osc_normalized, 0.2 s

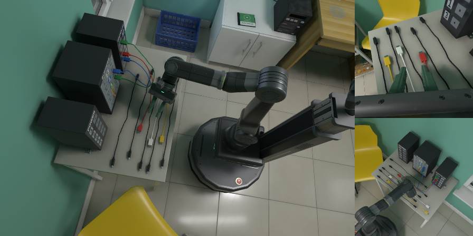R 552 68 858, 24 73 -64, 95 -31 1, 30. Base. Camera 486 435 1754, -4 -37 -93, -98 -17 11

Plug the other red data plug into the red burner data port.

[0.118, 0.152, -0.096, 0.004, 0.012, 0.204, 0.46, 0.000, 0.000, 0.000]
